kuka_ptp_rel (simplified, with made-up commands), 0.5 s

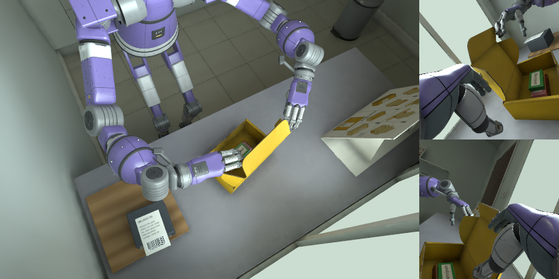R joints 81 23 -30 66 108 -73 -52, 599 -36 207, -7 64 -76, 30 74 60, 79, tips 15 0 124, 21 94 125, 4 94 125, -13 95 122. L joints 47 51 -10 103 84 -54 -30, 552 244 143, 29 -28 -91, -68 62 -41, 63, tips 15 -8 124, 21 -86 126, 4 -86 125, -13 -86 122. Torso joints 414. Base. Camera 806 -220 935, -35 22 -91, 48 88 3

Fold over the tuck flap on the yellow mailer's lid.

R: PTP_REL {A1 -0.26, A2 -0.01, A3 0.03, A4 0.08, A5 -0.05, A6 0.07, A7 -0.15}
R: GRIP(79.7)
L: PTP_REL {A1 0.47, A2 -0.32, A3 -0.41, A4 -0.13, A5 -0.42, A6 -0.04, A7 0.27}
L: GRIP(62.9)
